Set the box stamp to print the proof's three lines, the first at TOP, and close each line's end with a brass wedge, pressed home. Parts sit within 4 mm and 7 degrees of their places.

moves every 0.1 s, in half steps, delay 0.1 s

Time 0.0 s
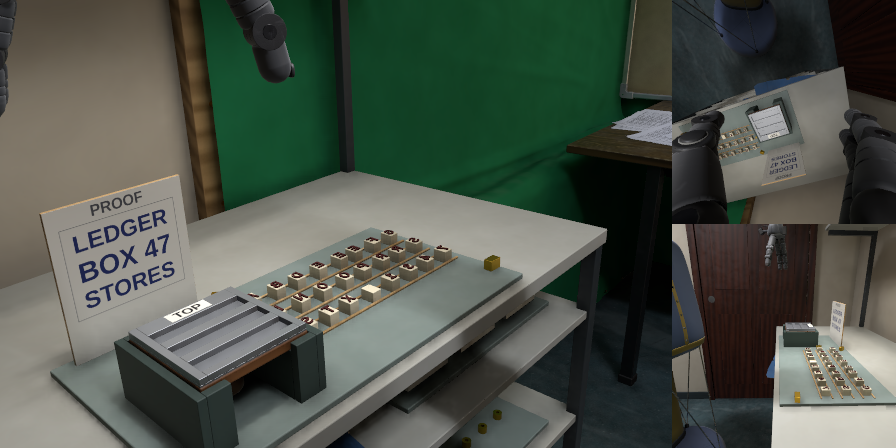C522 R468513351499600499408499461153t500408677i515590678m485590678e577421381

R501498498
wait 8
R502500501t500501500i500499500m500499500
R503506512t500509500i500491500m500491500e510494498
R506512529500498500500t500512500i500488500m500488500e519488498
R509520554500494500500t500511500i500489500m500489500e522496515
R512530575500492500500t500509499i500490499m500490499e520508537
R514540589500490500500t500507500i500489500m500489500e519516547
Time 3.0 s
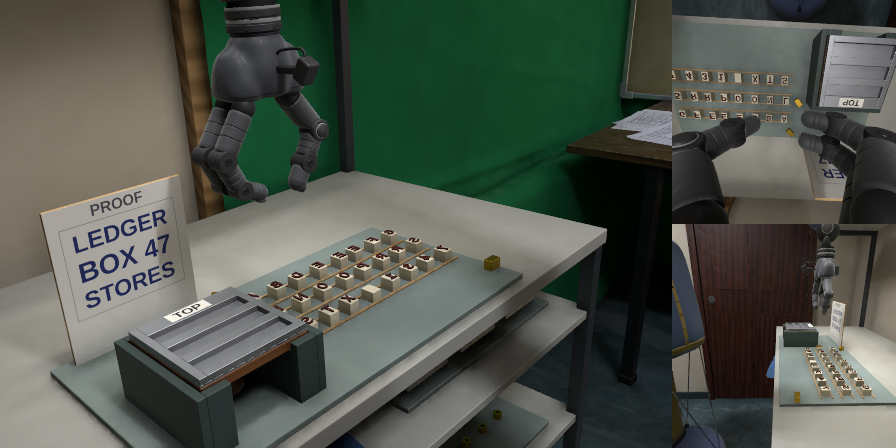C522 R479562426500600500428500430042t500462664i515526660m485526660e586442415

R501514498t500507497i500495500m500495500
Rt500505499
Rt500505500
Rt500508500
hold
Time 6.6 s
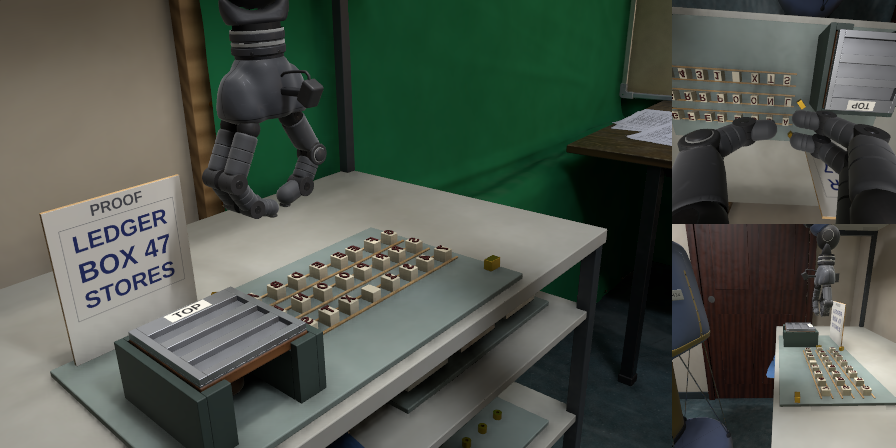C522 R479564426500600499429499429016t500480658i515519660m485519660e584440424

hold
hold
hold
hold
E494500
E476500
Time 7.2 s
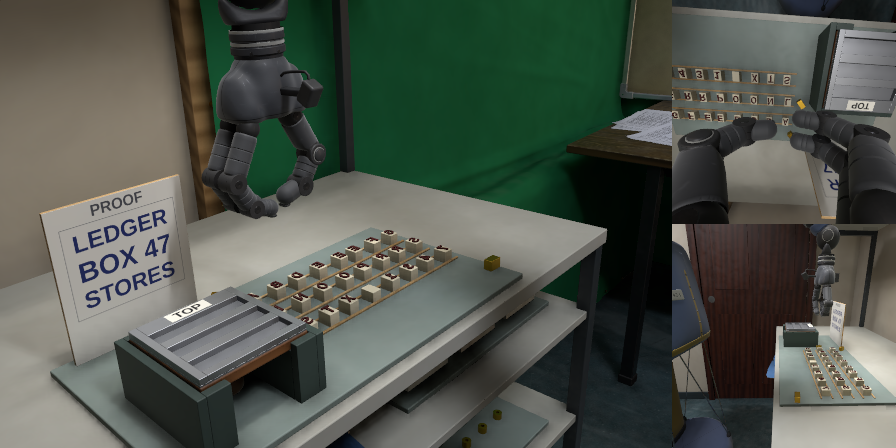C522 R478564426500600500429500429016t500480658i515519660m485519660e584440424

E456500
E448500
E460500
hold
hold
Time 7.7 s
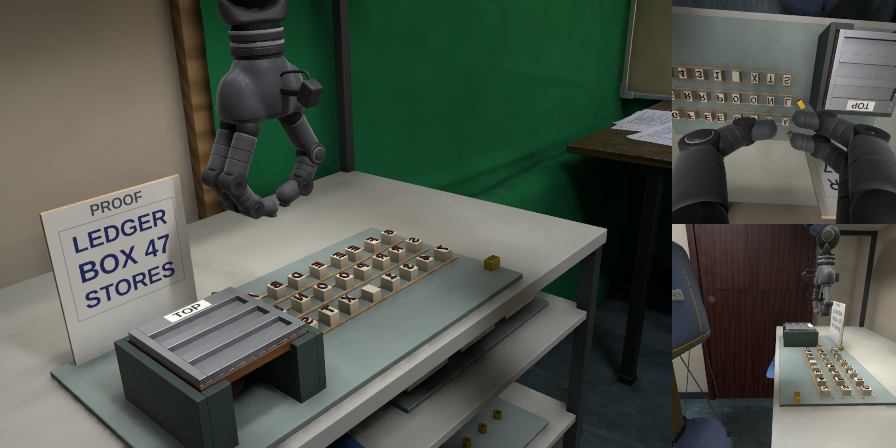C522 R478564426500600500429500429016t500480658i515519660m485519660e584440424

hold
hold
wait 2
R499492497t500497500i500503500m500503500
R499490497500498500500
R497502496500490500500
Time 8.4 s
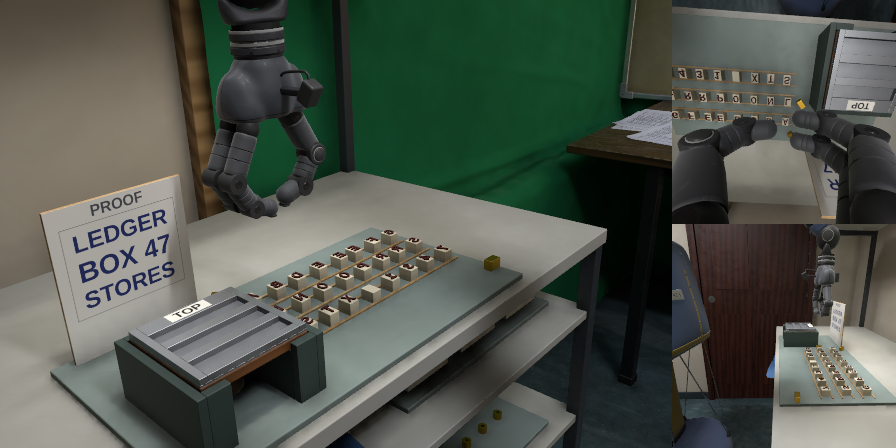C522 R478564426500600500429500429019t500479658i515520660m485520660e584440423

R494520494500480500500
R494528494500472500500t500499500
R495526493500466500500e486520513
R497522494500464500500e491528520
R497520494502464501500e493526517
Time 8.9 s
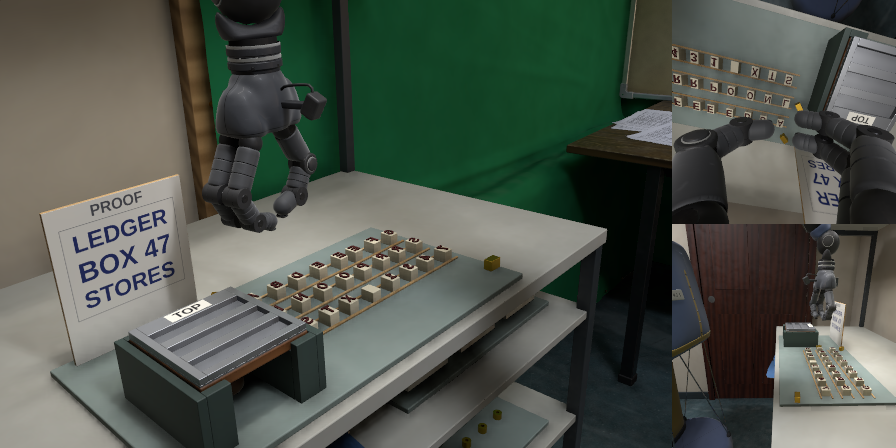C522 R477570425500600500447500415022t500477658i515521660m485521660e581443426

R496520495502462501500e489514508
R497516494500462500500e488506500
R497516494500464500500
R498518495500464500500e493520512
R499516497500464500500e496530523
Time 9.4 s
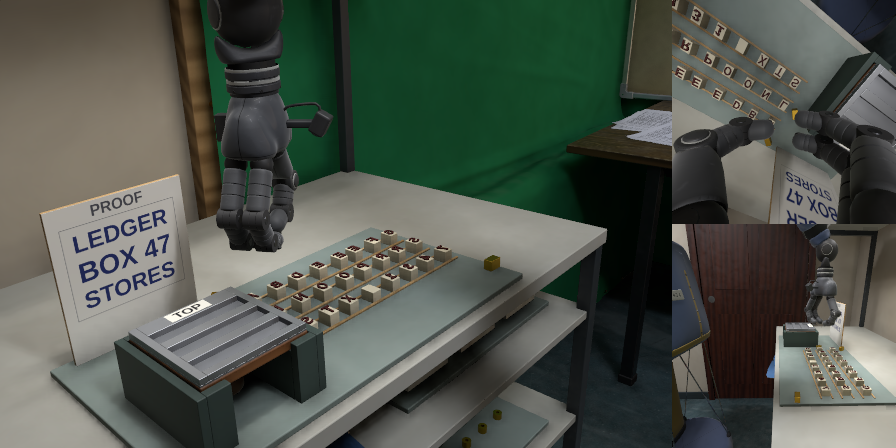C522 R476575424500600500479500402023t500477658i515521660m485521660e579446427

R499518497500464500500e495526518
R497518496500464500500e490512506
R496516495500464500500
R497514494500464500500
R498518495500464500500e496520511
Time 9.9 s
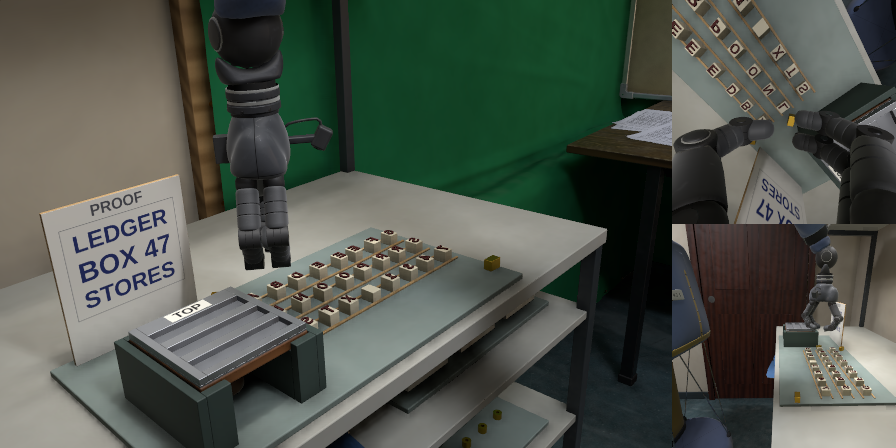C522 R476580424500600500513500401023t500477658i515521660m485521660e577448428

R499520497500462500500e499532522
R499520497500464500500e497528519
R499520497500464500500e492514507
R498522495500464500500e489510503
R498526495500464500500e492526514
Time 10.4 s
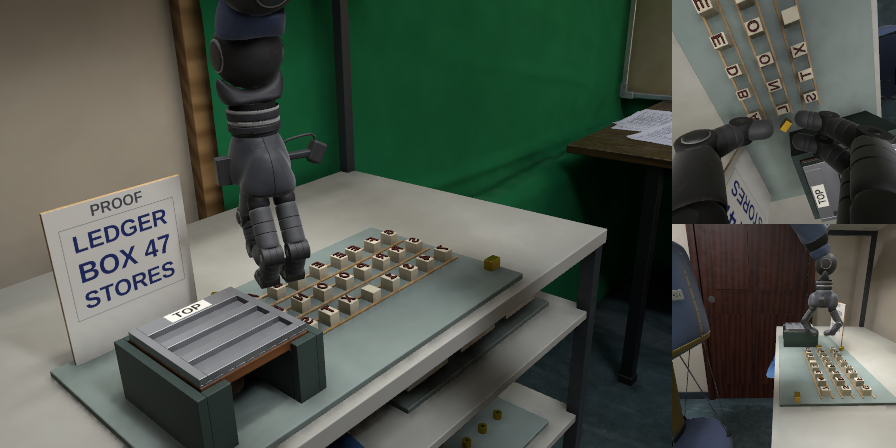C522 R476586424500600500542500409023t500477658i515521660m485521660e576453431

R499528497500466500500e497540526
R500530500500480500500e496538523
R500526500502492501500
R500516496
hold
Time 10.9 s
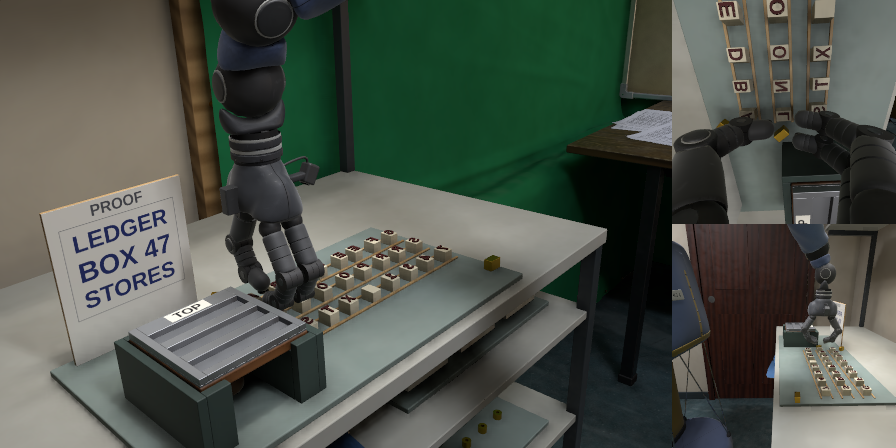C522 R475594424500600500562500422023t500477658i515521660m485521660e574459434

hold
hold
R496508500
R491518500
R494518499
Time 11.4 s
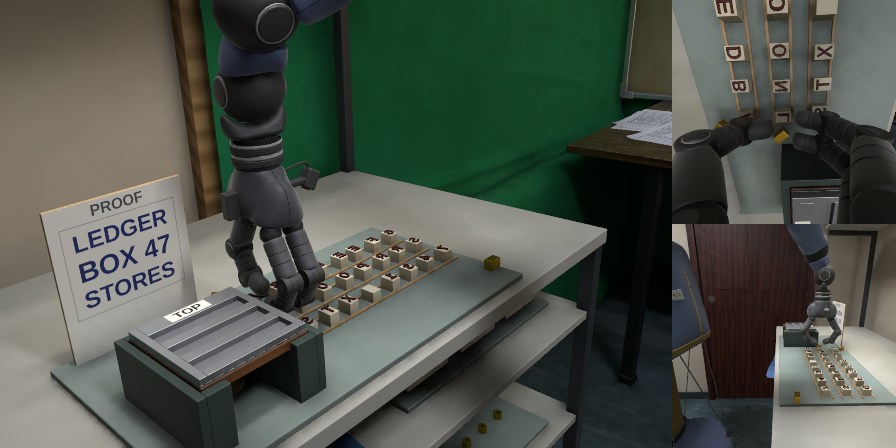C522 R475596424499600500562501422023t500477658i515521660m485521660e573461435

R499512497
R502504496499500502500
R499498497
R499496497
hold
